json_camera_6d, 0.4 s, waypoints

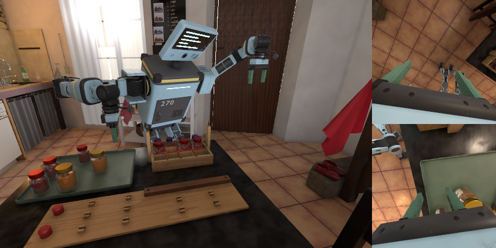R -329 61 783, 1 94 34, 33 32 -89, 56. L 420 -256 993, 1 94 33, -84 19 -52, 110. Base. Camera 1172, -1 -94 -33
{"right": {"position": [-0.329, 0.061, 0.783], "rotation": [0.945, -0.117, 0.306, 0.328, 0.321, -0.889], "gripper": 0.056}, "left": {"position": [0.420, -0.256, 0.993], "rotation": [0.548, 0.276, -0.790, -0.836, 0.187, -0.515], "gripper": 0.110}, "base": [0.000, 0.000, 0.000]}

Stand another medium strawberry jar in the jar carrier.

{"right": {"position": [-0.466, 0.080, 0.743], "rotation": [0.999, -0.020, 0.044, 0.048, 0.338, -0.940], "gripper": 0.056}, "left": {"position": [0.420, -0.256, 0.993], "rotation": [0.548, 0.276, -0.790, -0.837, 0.188, -0.515], "gripper": 0.110}, "base": [0.000, 0.000, 0.000]}
